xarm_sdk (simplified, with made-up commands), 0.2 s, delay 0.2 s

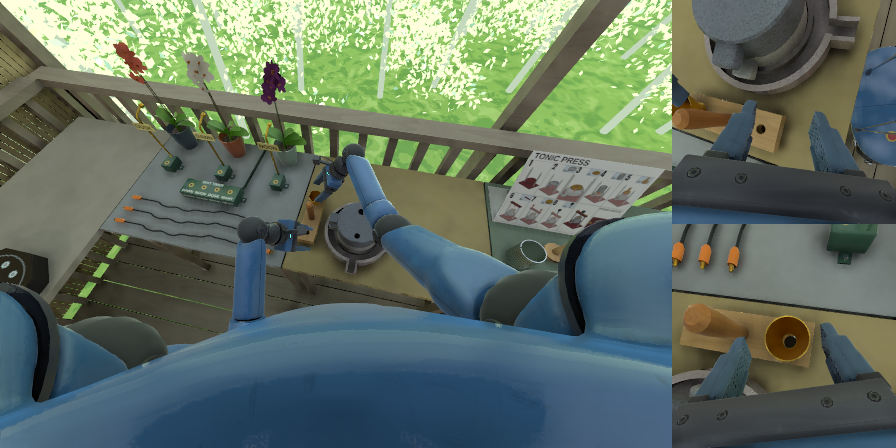R 629 8 875, 0 58 -81, 100 0 0, 76. L 410 61 907, 19 -54 -82, -91 21 -36, 58. Base. Camera 93 -7 1615, 45 -5 -89, -11 -99 0
right.set_servo_cartesian([629.2, 8.0, 874.6, 179.9, -35.6, 90.1])
right.set_gripper_position(687)
left.set_servo_cartesian([409.8, 61.3, 906.8, -156.4, -26.9, -114.3])
left.set_gripper_position(524)
base.move(0.0, 0.0, 0.0)

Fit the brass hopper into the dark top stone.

right.set_servo_cartesian([631.3, 24.0, 834.3, 179.9, -35.6, 90.2])
left.set_servo_cartesian([409.9, 61.3, 906.8, -156.4, -26.9, -114.3])
base.move(0.0, -0.1, 0.0)
